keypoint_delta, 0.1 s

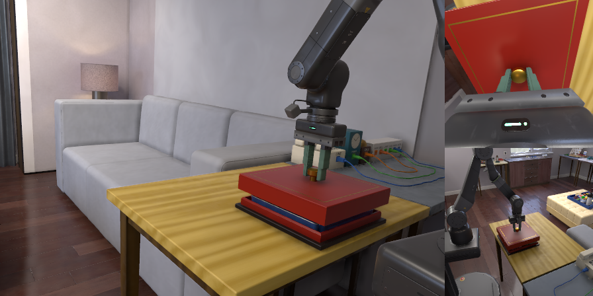R 228 207 776, 0 100 -1, -57 0 82, 31. Base. Camera 1114, 1 20 98, 100 -6 0

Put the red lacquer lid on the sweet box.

R500500500494501509505501492 B500500500
